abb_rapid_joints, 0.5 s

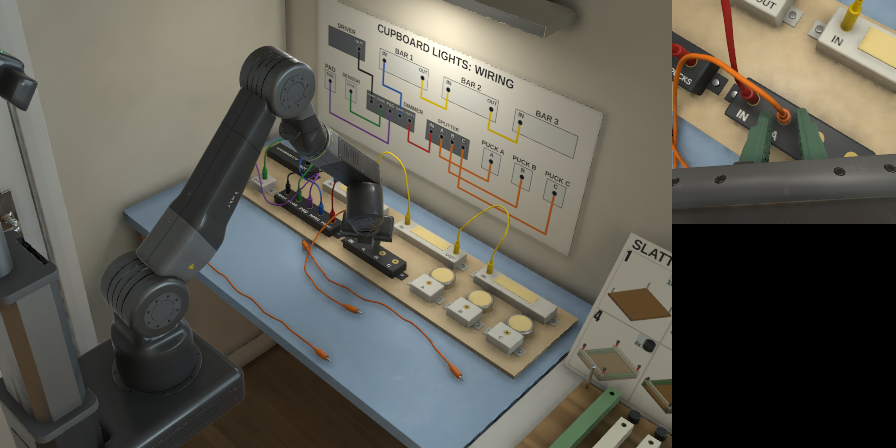R joints 5 51 84 50 26 -81, 642 -17 56, 45 30 -84, 56 -83 0, 24. Torso joints 503. Camera -469 -955 1233, 57 54 -61, 69 -72 1
MoveAbsJ [5.0,51.3,84.2,50.1,26.4,-81.5], vmax, fine, tool0;
g_MoveTo 23.7;
Set_torso [502.6];

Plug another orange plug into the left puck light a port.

MoveAbsJ [8.5,45.0,89.9,46.3,29.5,-81.9], vmax, fine, tool0;
